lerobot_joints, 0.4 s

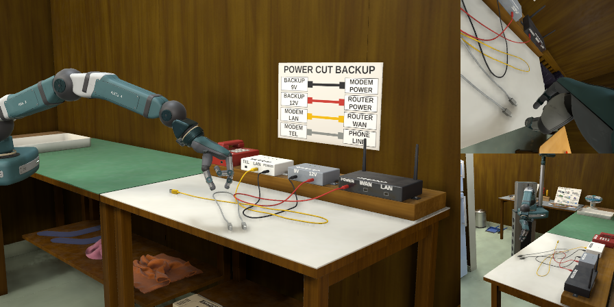R joints 26 61 48 25 -29, 785 -350 123, 6 -35 -94, 99 -5 9, 12, tips 15 27 125, 15 66 126, 6 43 74. Torso joints 575. Base. Camera 737 -1742 453, 5 98 -17, 100 -6 -1
{"j1.pos": 25.6, "j2.pos": 61.0, "j3.pos": 47.6, "j4.pos": 25.5, "j5.pos": -28.5, "grip.pos": 13, "thumb_x.pos": 14.8, "thumb_y.pos": 27.4, "thumb_z.pos": 124.7, "index_x.pos": 15.4, "index_y.pos": 66.1, "index_z.pos": 125.6, "middle_x.pos": 6.5, "middle_y.pos": 43.1, "middle_z.pos": 73.9, "t1.pos": 575.3, "forward.pos": 0.0, "left.pos": 0.0, "turn_left.pos": 0.0}

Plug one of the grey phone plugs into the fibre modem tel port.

{"j1.pos": 25.5, "j2.pos": 63.9, "j3.pos": 45.9, "j4.pos": 23.5, "j5.pos": -26.0, "grip.pos": 12, "thumb_x.pos": 15.0, "thumb_y.pos": 27.3, "thumb_z.pos": 124.7, "index_x.pos": 15.3, "index_y.pos": 65.9, "index_z.pos": 125.6, "middle_x.pos": 6.5, "middle_y.pos": 43.2, "middle_z.pos": 74.1, "t1.pos": 575.3, "forward.pos": 0.0, "left.pos": 0.0, "turn_left.pos": 0.0}
